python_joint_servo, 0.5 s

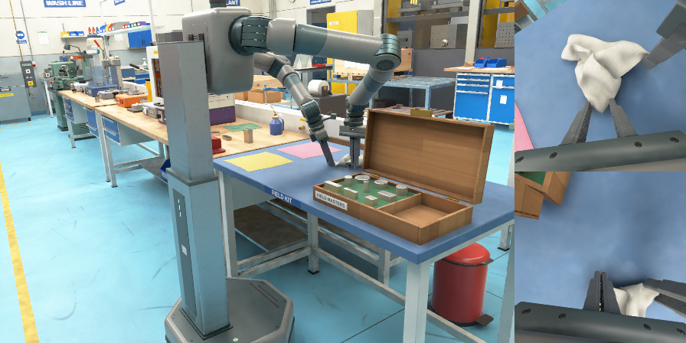R joints 80 36 -123 100 72 -55 58, 539 -227 39, 0 0 -100, -25 97 0, 3. L joints 73 4 -122 95 -136 57 -93, 525 -88 18, 30 -16 -94, -48 -88 0, 40. Torso joints 918. Base. Camera -724 -1501 566, 50 82 -30, 85 -53 -5
right.servo_j([1.397, 0.636, -2.138, 1.754, 1.254, -0.952, 1.012])
right.gripper.move(0.003)
left.servo_j([1.276, 0.066, -2.133, 1.663, -2.379, 0.991, -1.630])
left.gripper.move(0.040)
torso.move(0.918)
base.move(0.000, 0.000, 0.000)

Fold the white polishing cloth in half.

right.gripper.move(0.005)
left.servo_j([1.272, 0.064, -2.135, 1.653, -2.381, 0.987, -1.633])
